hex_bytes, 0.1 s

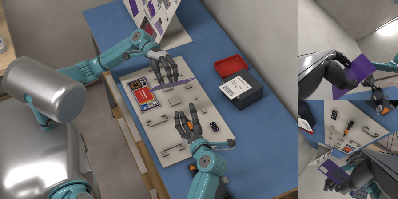R 21 1094 829, -18 -42 89, -42 85 31, 76, tips 15 1 124, 24 92 125, 7 92 125. L -34 1065 937, 25 50 -83, -49 80 34, 55, tips 14 -15 124, 24 -83 126, 7 -86 126. Base. Camera 1305, -7 78 63, 100 9 0

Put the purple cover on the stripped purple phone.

7FE7A875580080080034F8008008008008008008008008007D78DB7D177D7366F1960800800800800800800800800800800800800
